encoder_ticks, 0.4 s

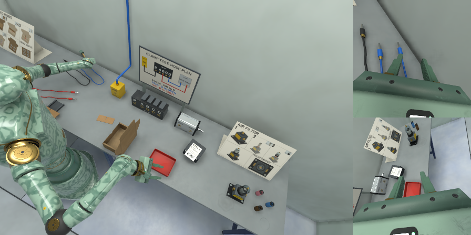R joints 78 79 -60 106 -152 79 51, 559 -510 1175, 74 -29 -60, -55 -78 -30, 42. L joints 20 51 -12 82 29 -104 -55, 439 669 928, 9 83 -56, 100 -6 7, 48. Torso joints 369. Base. Camera 382 -703 2064, 38 42 -83, 88 -45 17
2935,2950,1361,3250,322,2942,2625,42,2273,2633,1909,2984,2375,867,1421,48,369,0,0,2048

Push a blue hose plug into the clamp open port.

2935,2950,1361,3250,323,2941,2625,42,2411,2532,1949,2838,2390,691,1478,48,369,0,0,2048
